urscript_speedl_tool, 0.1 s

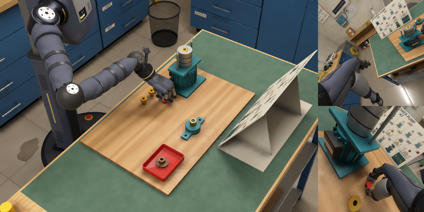R -15 1229 1299, 0 100 0, 98 0 -20, 20, tips 15 30 124, 24 66 126, 6 64 125, -10 40 66, -21 39 60. L 13 930 1802, 0 100 0, -89 0 45, 96, tips 15 12 123, 21 -106 124, 4 -106 125, -13 -107 122, -28 -104 102. Base. Camera 1261, -2 70 71, 100 3 0

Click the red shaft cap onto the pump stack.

speedl(in_tool([0.005, -0.005, 0.011, 0.00, 0.00, 0.00]), a=5) # right
rq_move(225) # right
set_thumb([0.000, 0.000, 0.000]) # right
set_index([0.000, -0.013, -0.001]) # right
set_middle([0.000, -0.014, 0.000]) # right
set_ring([0.000, 0.000, 0.000]) # right
set_little([0.000, 0.000, 0.000]) # right
speedl(in_tool([0.000, 0.000, 0.000, 0.00, 0.00, 0.00]), a=5) # left
rq_move(0) # left
set_thumb([0.000, 0.000, 0.000]) # left
set_index([0.000, 0.000, 0.000]) # left
set_middle([0.000, 0.000, 0.000]) # left
set_ring([0.000, 0.000, 0.000]) # left
set_little([0.000, 0.000, 0.000]) # left
set_base([0.000, 0.000, 0.00])
